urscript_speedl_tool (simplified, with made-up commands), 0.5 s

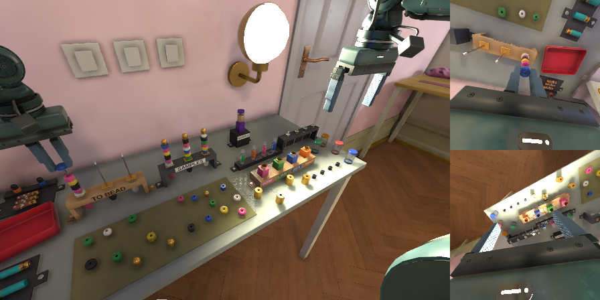R 303 178 436, 0 100 0, -96 0 -30, 110. L -375 275 324, 0 100 1, -85 1 -53, 20. Base. Camera 1209, 0 59 81, 100 0 0

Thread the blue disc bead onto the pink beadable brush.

right: speedl(in_tool([0.000, 0.000, 0.000, 0.00, 0.00, 0.00]), a=5)
right: rq_move(0)
left: speedl(in_tool([0.000, 0.000, 0.044, 0.00, 0.00, 0.00]), a=5)
left: rq_move(183)
set_base([0.000, 0.000, 0.000])
